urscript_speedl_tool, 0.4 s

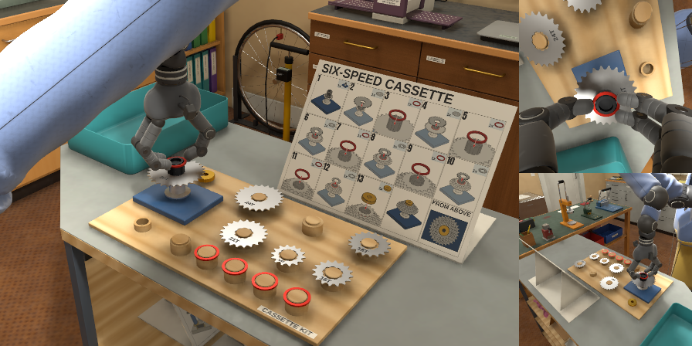R -165 584 1085, -1 100 2, -88 0 -48, 33, tips 0 -29 158, 15 26 159, -15 26 160. Base. Camera 691, 0 49 87, 100 -1 0

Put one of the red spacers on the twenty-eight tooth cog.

speedl(in_tool([0.002, -0.002, 0.029, 0.00, 0.00, 0.00]), a=5)
rq_move(225)
set_thumb([0.000, 0.000, 0.000])
set_index([0.000, 0.000, 0.000])
set_middle([0.000, 0.000, 0.000])
set_base([0.000, 0.000, 0.000])
